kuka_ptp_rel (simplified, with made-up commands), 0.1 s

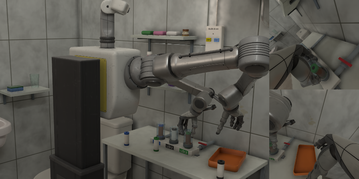R joints 68 101 -92 126 -130 24 -97, 484 -340 994, 7 37 -93, 99 -11 3, 104, tips 9 -10 133, 25 112 135, 7 113 135, -11 113 131. L joints 85 2 -92 59 -107 103 -30, 555 -82 888, -1 1 -100, -24 -97 0, 43, tips 14 -20 134, 25 -80 136, 6 -80 135, -11 -73 132. Torso joints 786. Base. Camera -858 -1099 1458, 69 70 -19, 71 -70 1

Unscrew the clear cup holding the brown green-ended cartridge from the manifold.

L: PTP_REL {A1 -0.04, A2 -0.12, A3 0.11, A4 -0.31, A5 0.25, A6 0.30, A7 0.68}
L: GRIP(28.5)
